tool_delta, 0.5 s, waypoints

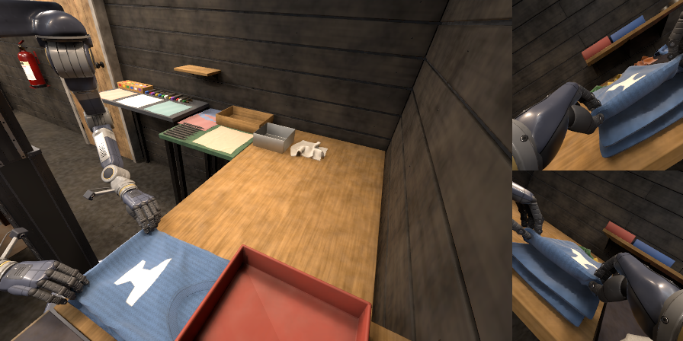R -419 589 327, 62 78 6, 78 -61 -10, 0, tips 23 45 122, 21 62 127, 4 56 125, -13 51 122, -27 53 109. L -322 590 518, 42 78 -46, -64 62 45, 2, tips 15 -42 122, 21 -59 126, 4 -59 126, -13 -52 122, -27 -53 109. Base. Camera 1469, 3 55 83, 100 -5 0

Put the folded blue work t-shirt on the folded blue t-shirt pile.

R502493501500500500500t496520490i499480492m500494497r500502500l500500500 L501507501500500500498t504478489i499517493m501509495r500500500l500499500 B500500500
